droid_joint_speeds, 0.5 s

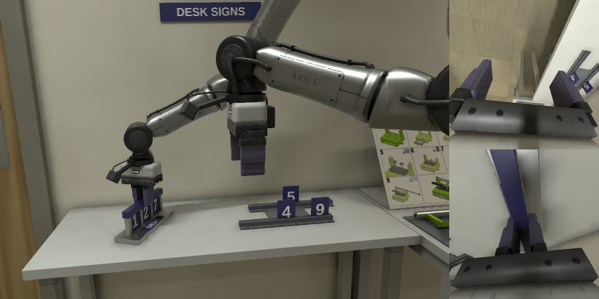R joints 24 8 -15 43 15 -65 -62, 499 -269 80, 0 0 -100, 91 -41 0, 17. L joints -4 9 -40 115 4 -106 42, 277 59 259, 0 0 -100, 0 -100 0, 94. Torso joints 688. Base. Camera 388 650 413, -12 -97 -22, -99 13 -3

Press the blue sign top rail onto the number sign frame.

[-0.03, 0.02, 0.00, 0.11, 0.00, -0.07, 0.02, 1.00, 0.00, 0.00, 0.00, -0.01, 0.00, 0.01, 0.00, 0.00, 0.002, 0.001, 0.000, 0.001]
